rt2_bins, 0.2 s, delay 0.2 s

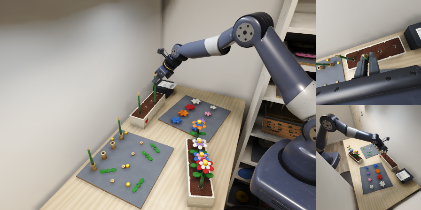R 785 29 243, 59 20 -79, 32 -95 0, 7. Base. Camera 86 654 733, 60 -56 -57, -68 -73 -1

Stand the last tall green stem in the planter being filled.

0 139 104 123 130 127 117 254 128 128 128
